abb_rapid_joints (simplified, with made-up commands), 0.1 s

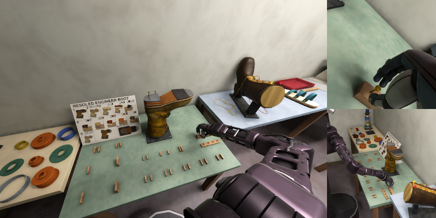R joints -13 73 -16 85 47 -22 36, 404 -500 50, 6 -2 -100, 96 -26 7, 17, tips 13 24 104, 20 54 105, 6 54 105, -8 34 55, -18 33 50. Torso joints 632. Base. Camera 123 -46 682, 66 -38 -65, -50 -87 0
MoveAbsJ [-13.3,72.8,-16.2,85.1,46.9,-22.1,36.3], v10, fine, tool0;
g_MoveTo 17.5;
Set_thumb [12.5,24.3,104.1];
Set_index [20.3,54.5,105.0];
Set_middle [5.6,54.4,105.4];
Set_ring [-8.2,33.8,55.3];
Set_little [-18.3,33.0,49.5];
Set_torso [631.9];
Set_base [0.0,0.0,0.0];

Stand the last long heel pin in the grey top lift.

MoveAbsJ [-13.3,72.8,-16.1,85.1,46.7,-22.1,36.3], v10, fine, tool0;
g_MoveTo 16.1;
Set_thumb [12.6,26.3,104.1];
Set_index [20.3,52.5,105.0];
Set_middle [5.6,51.8,105.4];
Set_ring [-8.2,33.8,55.4];
Set_little [-17.9,33.0,48.9];
Set_base [0.0,0.1,0.0];
